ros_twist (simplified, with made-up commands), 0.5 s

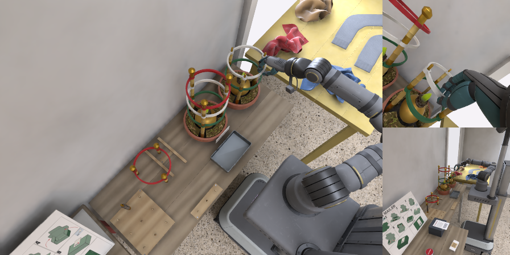R 446 -259 263, 33 2 -95, 95 -3 33, 7, tips 13 30 104, 19 49 105, 5 49 105. Base. Camera 255 350 1106, 27 -28 -92, -75 -66 -2

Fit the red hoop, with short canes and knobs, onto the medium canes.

twist: {linear: {x: 0.038, y: 0.032, z: 0.079}, angular: {x: -0.04, y: -0.04, z: 0.00}}
gripper: {position: 0.036}
thumb: {thumb_x: 0.000, thumb_y: -0.028, thumb_z: 0.000}
index: {index_x: 0.002, index_y: 0.029, index_z: 0.000}
middle: {middle_x: 0.000, middle_y: 0.029, middle_z: 0.001}
cmd_vel: {linear: {x: 0.000, y: 0.000}, angular: {z: 0.000}}
